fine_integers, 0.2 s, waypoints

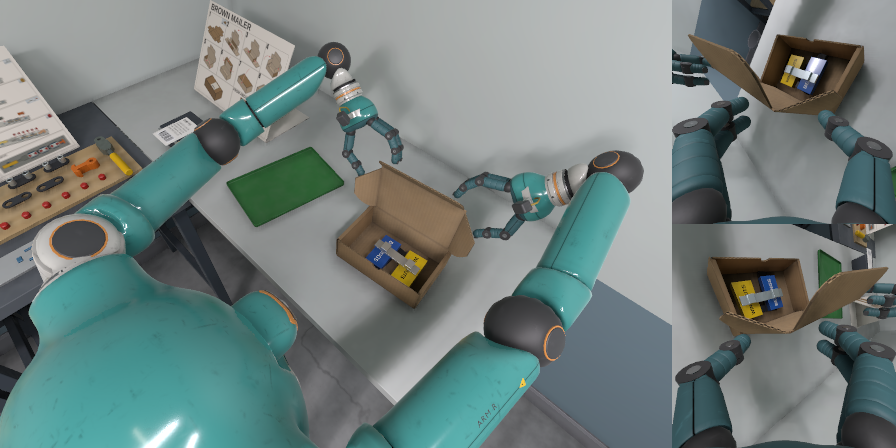R 589 -144 207, -23 66 -72, 22 75 62, 75, tips 0 -47 145, 12 46 147, -12 46 147. L 577 84 209, -17 -71 -69, -37 69 -62, 77, tips 0 48 146, 12 -46 147, -12 -46 147. Base. Camera 58 -219 759, 47 38 -80, 65 -76 2
58865,-14438,20713,-1801,-26552,-9945,7517,0,-4654,14543,1152,4586,14680,-1151,4559,14656,57668,8392,20888,4096,-26069,10474,7661,0,4751,14570,1152,-4622,14695,-1152,-4619,14690,0,0,0

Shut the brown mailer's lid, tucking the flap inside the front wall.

57922,-14017,20236,-3162,-25969,-10210,6650,0,-4205,14543,1151,4236,14680,-1152,4160,14656,56885,7632,20391,4860,-25465,10816,6683,0,4262,14571,1152,-4282,14696,-1152,-4231,14691,7,15,-1
